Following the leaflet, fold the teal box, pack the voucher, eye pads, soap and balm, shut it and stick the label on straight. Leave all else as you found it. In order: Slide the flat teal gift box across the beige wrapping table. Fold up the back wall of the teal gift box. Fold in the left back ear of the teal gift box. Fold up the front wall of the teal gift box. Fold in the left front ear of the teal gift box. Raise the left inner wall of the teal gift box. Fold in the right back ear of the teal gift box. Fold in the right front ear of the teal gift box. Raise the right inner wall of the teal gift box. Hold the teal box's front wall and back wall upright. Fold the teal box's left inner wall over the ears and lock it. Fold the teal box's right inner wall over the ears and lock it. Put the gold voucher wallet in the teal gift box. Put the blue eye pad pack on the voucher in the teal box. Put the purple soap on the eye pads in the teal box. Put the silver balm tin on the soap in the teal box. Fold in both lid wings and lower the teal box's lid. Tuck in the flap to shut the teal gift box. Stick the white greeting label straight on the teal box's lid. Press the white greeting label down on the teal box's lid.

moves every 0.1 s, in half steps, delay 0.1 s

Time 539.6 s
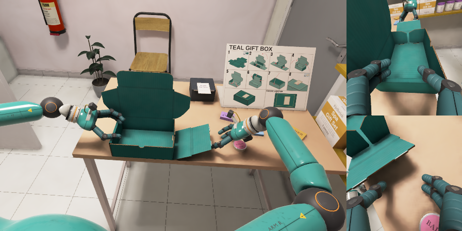C541 R552655394445579527560514579073t500455645i512544647m488544647e586609303 L458642394589546509500518402054t500536646i512465647m488465646e341609351

R483460492471542507500
R482462486469546507500
R476462484471546509500 Lm500500501
R468460485473546511500
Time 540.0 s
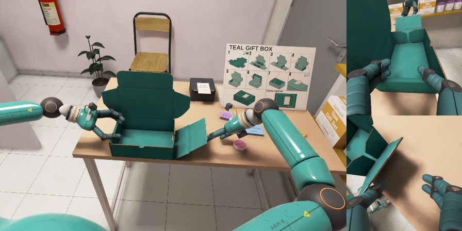C541 R547646391449582526580533550073t500455646i512544647m488544647e587603301 L458642394589546509500518402054t500536645i512465647m488465647e342608351

R458462484475544513500
R450466485479542510500
R443468490483536508500
R435472495489526507500
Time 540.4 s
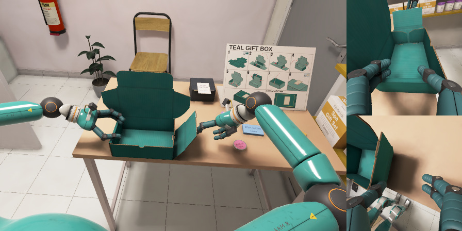C541 R537638388452583529588544518073t500455646i512544647m488544647e587599299 L458642394589546509500518402054t500536645i512465647m488465647e342608351

R431476497492518503500
R432480501497510494500t500499499e485486528 Lm500500499
R446486504499504492500e486486524
R474494503
